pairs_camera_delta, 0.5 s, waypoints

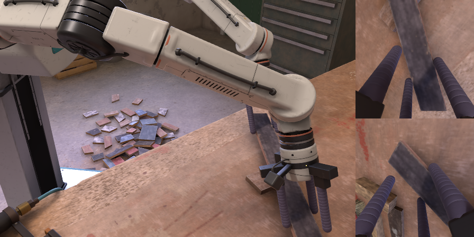R 263 202 701, 20 96 17, -98 19 10, 73. L 256 26 982, 19 98 11, -97 17 18, 69. Camera 592, 0 -85 -53

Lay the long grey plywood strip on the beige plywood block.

R: position x=-1 y=+6 z=+8 rotation rx=+0.1 ry=-1.8 rz=-1.1 grip=-9 | L: position x=+2 y=+5 z=+5 rotation rx=-0.3 ry=-0.8 rz=-0.8 grip=-8
